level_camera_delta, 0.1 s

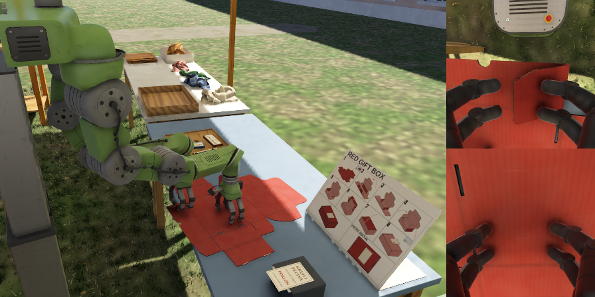R 50 831 1104, 1 100 1, -50 0 86, 73, tips 18 -44 146, 18 45 146, -18 44 146, -18 -45 147. L -138 820 1126, 0 98 -19, -49 17 86, 45, tips 18 30 131, 18 -30 131, -18 -30 131, -18 29 130. Base. Camera 848, 1 45 90, 100 -3 0

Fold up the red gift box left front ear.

R498510497499501500510t500501500i500510500m500500500r500494501 L504517494502499501499t500499500i500500500m500500500r500501500
